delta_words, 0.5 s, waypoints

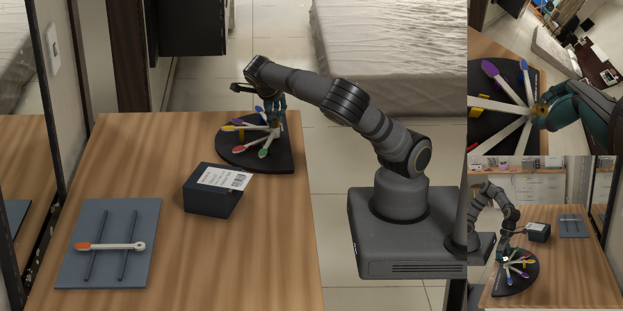R 82 942 1794, 0 100 0, 50 0 87, 23, tips 14 21 104, 21 56 105, 5 57 105. Base. Camera 1852, -2 50 86, 100 3 0

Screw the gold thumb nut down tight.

R up 1 near 1 cw 10 open 3t500499500i500502500m500502500 B500500500
